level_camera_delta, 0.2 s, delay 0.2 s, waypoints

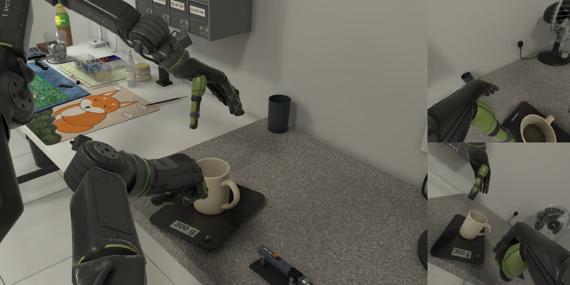R -50 483 658, 25 93 27, 73 -36 58, 0, tips 21 44 81, 18 48 125, 6 43 74, -10 41 66, -22 39 60. L 6 434 893, 20 93 -31, -83 0 -56, 96, tips 15 13 123, 21 -106 124, 4 -107 126, -13 -107 122, -28 -105 102. Camera 623, 0 49 87, 100 0 0

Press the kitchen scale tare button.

R478479477500500500500t500500500i499500500m500500500r500500500l500500501 L500500500500500500500t500500500i500500500m500500500r500499500l500500500
